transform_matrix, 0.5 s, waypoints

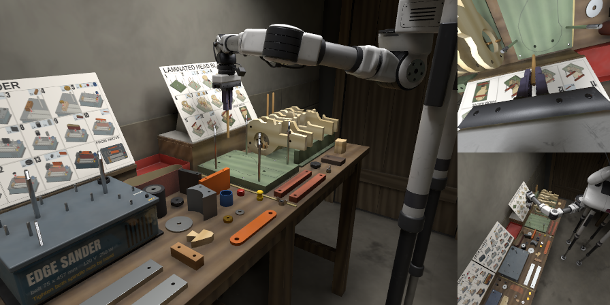R 774 141 1024, 0 0 -100, -5 100 0, 9. Base. Camera -13 995 1248, 64 -69 -33, -74 -67 -2
matrix: -0.999 -0.046 -0.001 0.774 -0.046 0.999 0.001 0.141 0.001 0.001 -1.000 1.024; gripper: 0.009
base: 0.000 0.000 0.000

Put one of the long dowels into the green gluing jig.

matrix: -0.999 -0.046 -0.003 0.755 -0.046 0.999 0.001 0.214 0.003 0.001 -1.000 0.971; gripper: 0.000
